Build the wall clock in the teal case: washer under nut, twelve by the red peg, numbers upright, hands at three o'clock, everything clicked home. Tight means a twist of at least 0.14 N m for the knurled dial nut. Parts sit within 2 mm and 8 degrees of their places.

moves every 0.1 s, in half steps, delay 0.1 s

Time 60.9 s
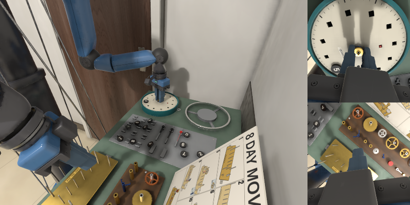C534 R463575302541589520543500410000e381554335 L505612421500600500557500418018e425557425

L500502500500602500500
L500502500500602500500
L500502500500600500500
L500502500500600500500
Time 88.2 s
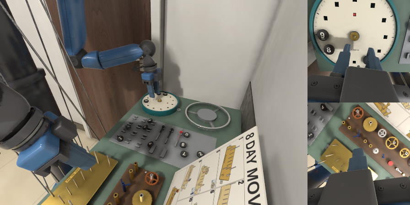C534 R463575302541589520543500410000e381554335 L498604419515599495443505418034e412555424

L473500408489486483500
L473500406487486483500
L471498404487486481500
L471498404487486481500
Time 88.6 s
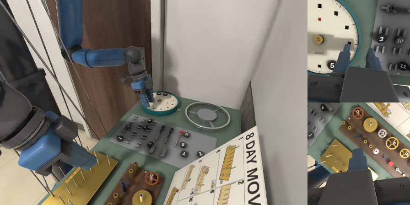C534 R464575302541589520543500410000e381554335 L492604398529595490453505412034e402551435

L473506408487486483500
L476516414487488485500
L483528435489492487500
L489534463491496493500
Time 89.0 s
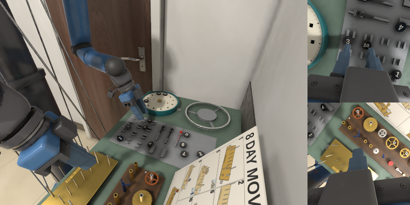C534 R463575302541589520543500410000e381554335 L486607379543589485462502408034e408551449

L495524482496498496500
hold
hold
hold
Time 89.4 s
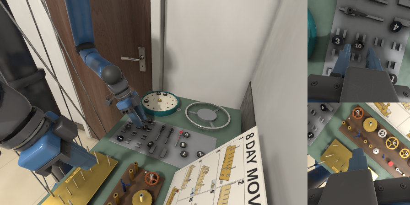C534 R463575302541589520543500410000e381554335 L485611376545588483464501407034e412551450

L512518497498500500500
L520536495496500498500
L516528495
L508514497
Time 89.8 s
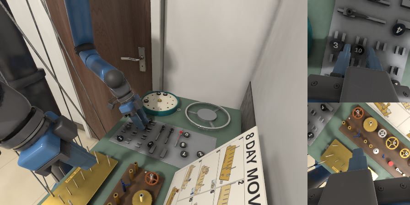C534 R463575302541589520543500410000e381554335 L487616375546587482464500407034e412552448

hold
hold
L498500500500500500466
L500500500
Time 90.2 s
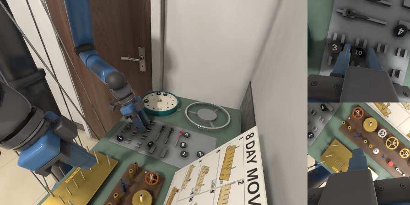C534 R463575302541589520543500410000e381554335 L488617375546587482464500407034e412552447

hold
hold
hold
hold
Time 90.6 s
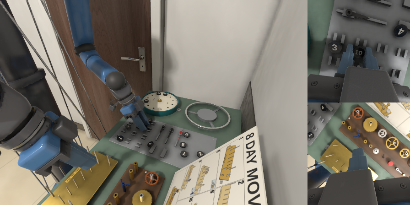C534 R463575302541589520543500410000e381554335 L488617375546587482464500407024e412552447

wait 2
L490482503
L485464509
L498450522502502504500
L517442537505502510500
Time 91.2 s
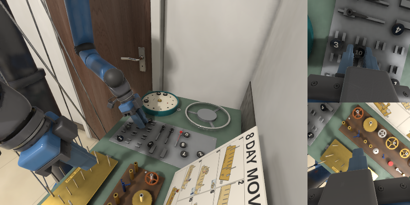C534 R463575302541589520543500410000e381554335 L486613376546587482464500407024e411551449

L534458558509502515500
L547480573509502517500
L552494580509502519500
L552500582511504519500
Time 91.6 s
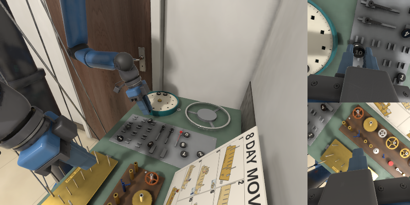C534 R463575302541589520543500410000e381554335 L493604388536592485462500408024e405552441

L554502584511504519500
L552502586510502521500
L552502586510502521500
L552502584512504521500
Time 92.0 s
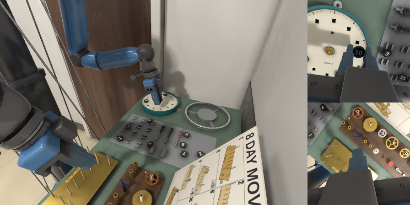C534 R463575302541589520543500410000e381554335 L504604406521597491459500409023e414555428

L552502584512504521500
L550502581509502519500
L541504565509502515500
L530506548507502514500
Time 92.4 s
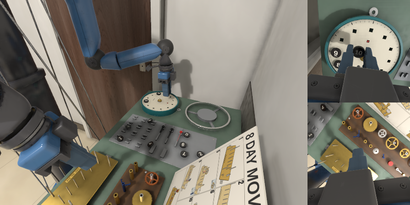C534 R463575302541589520543500410000e381554335 L516604425505600497456499410023e433557424

L516504525505502508500
hold
hold
hold
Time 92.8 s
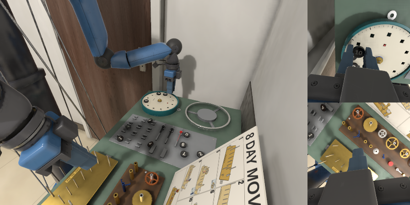C534 R464575302541589520543500410000e381554335 L520605431499600500455500411023e441556425

hold
hold
hold
L500502500
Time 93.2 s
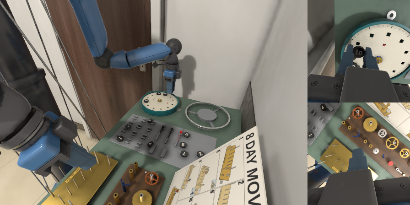C534 R463575302541589520543500410000e381554335 L520605431499600500455500411023e441556425

hold
L500500500
hold
hold
L500514502
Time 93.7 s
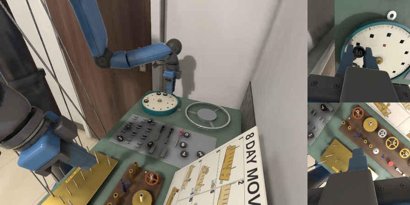C534 R463575302541589520543500410000e381554335 L520605431499600500455500411023e441556425

L500526502502500498500
L500526502
L500522502
L500516500
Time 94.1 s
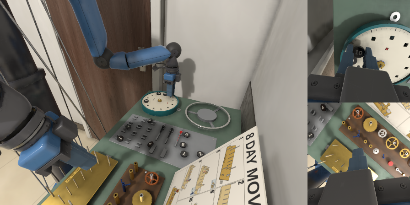C534 R463575302541589520543500410000e381554335 L520610431500600501455501411023e441556425

L500510500500500500510
L500504500500500500505
hold
hold
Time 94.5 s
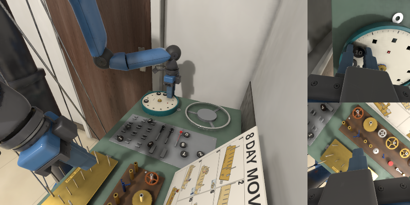C534 R463575302541589520543500410000e381554335 L520612432500600501455501411023e440556425

hold
hold
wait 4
L500494500
L500488500498500500485
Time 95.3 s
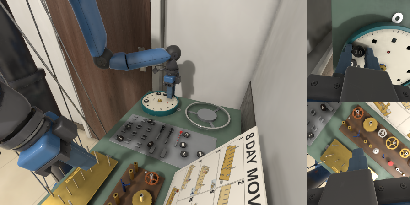C534 R463575302541589520543500410000e381554335 L520612431500600501455501411028e440556425

L500490500
hold
hold
hold
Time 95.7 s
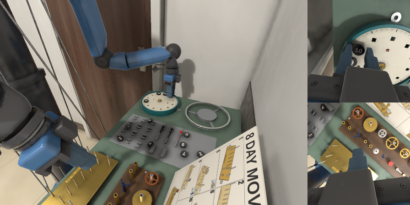C534 R463575302541589520543500410000e381554335 L520610432500600500455500411021e440556425

hold
L500502500
L500508500
L500516500
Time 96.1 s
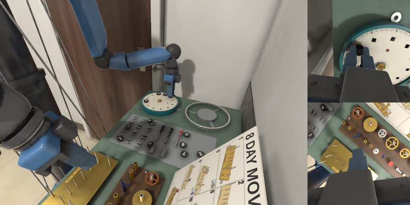C534 R463575302541589520543500410000e381554335 L520611431500600500455500411013e440556425

L500520500
L500528500
L500530500
hold
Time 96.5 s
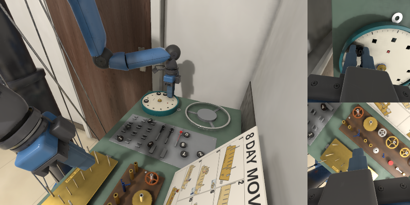C534 R462575302541589520543500410000e381554335 L520612432501600501455501411013e441556425

hold
L500496500
L496468494498500500521
L486458473495498490500
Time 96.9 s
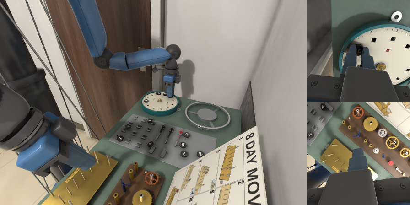C534 R463575302541589520543500410000e381554335 L520610431500600500455500411013e441556425

L464468446493496482500
L449482428492496476500
L444492422490496475500
L444498420490496477500
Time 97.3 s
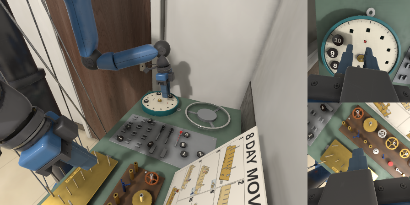C534 R463575302541589520543500410000e381554335 L512605419514599495458502409032e427557424

L446500422490494477500
L448500422488496477500
L448500422488496477500
L448506422488496477500
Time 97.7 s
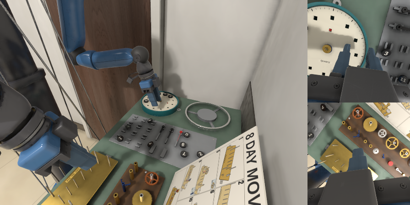C534 R464575302541589520543500410000e381554335 L500604401532594489461502408034e407553431

L449516428488496479500
L462528447491498485500
L480534469493500490500
L493524484
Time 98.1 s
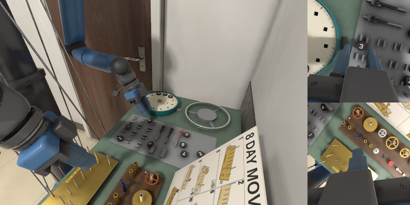C534 R463575302541589520543500410000e381554335 L490609388545588484464501407034e402549446

L500508494498500498500
hold
hold
hold
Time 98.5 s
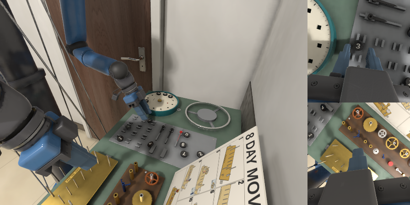C534 R464575302541589520543500410000e381554335 L490611386546587482464500407034e402549448

hold
L510520497
L520536495
L516528495
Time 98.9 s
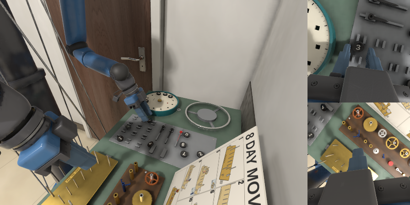C534 R463575302541589520543500410000e381554335 L491614386546587482464500407034e403549447

L508512497
L502504500
hold
hold
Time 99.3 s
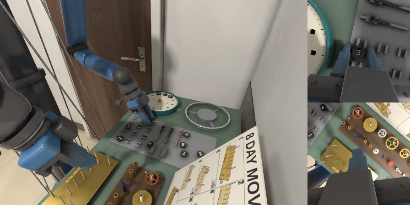C534 R463575302541589520543500410000e381554335 L493617386546587482464500407034e404551445

L500500500500500498466
hold
hold
hold
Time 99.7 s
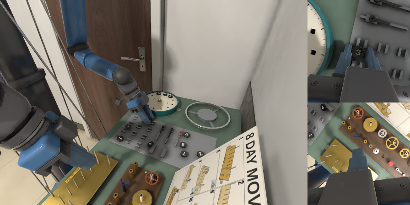C534 R463575302541589520543500410000e381554335 L493617386547587482464501407025e404550445

hold
hold
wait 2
L490482505
L485464509500500502500
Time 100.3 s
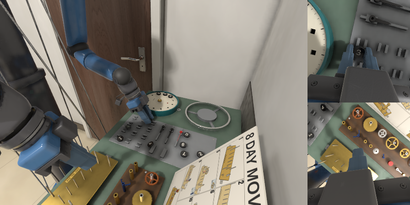C534 R463575302541589520543500410000e381554335 L493616386547587482464500407024e404550445

L496450522507502514500
L509446537514504527500
L520462559519508543500
L527484574524512552500
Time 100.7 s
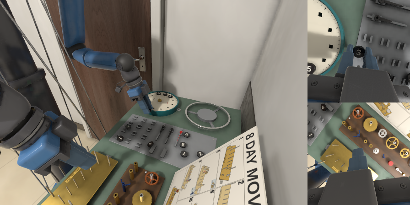C534 R463575302541589520543500410000e381554335 L492606392534593488462501408024e403551442

L525496566522510549500
L518502551515508539500
L508504529510506523500
L501500510505502508500
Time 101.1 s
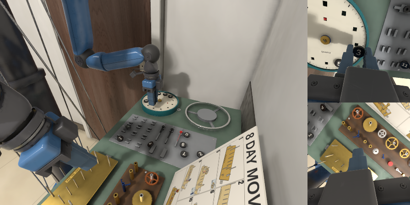C534 R464575302541589520543500410000e381554335 L497605405501600499455499411024e418556428

hold
hold
hold
hold
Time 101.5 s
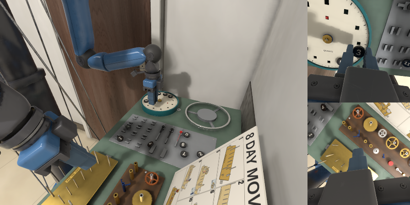C534 R463575302541589520543500410000e381554335 L496605406500600500454500411024e420556427

L502516500500500498500
L500528500502502498500
L498526500
L498520500
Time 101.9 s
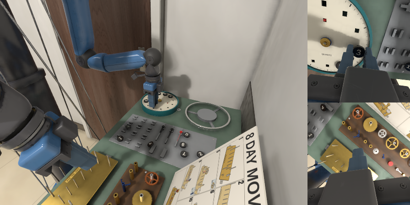C534 R464575302541589520543500410000e381554335 L497609406501600501453501411024e420556427

L500516500
L500510500500500498510
L500504500500500498505
hold
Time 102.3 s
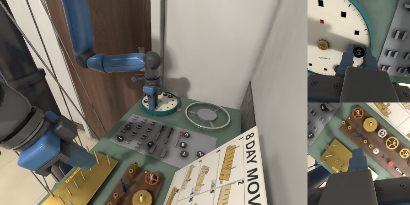C534 R463575302541589520543500410000e381554335 L497612406502600501453502411024e419556428

hold
hold
hold
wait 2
L500494500500500502500
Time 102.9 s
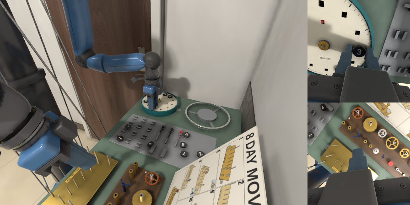C534 R463575302541589520543500410000e381554335 L497612406501600501453502411029e419556428

L500488500498500504484
hold
L500496500
hold
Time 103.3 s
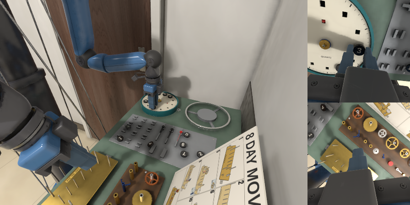C534 R463575302541589520543500410000e381554335 L497610406500600500453500411016e420556427

L500500500
L500508500
L500516500
L500522500
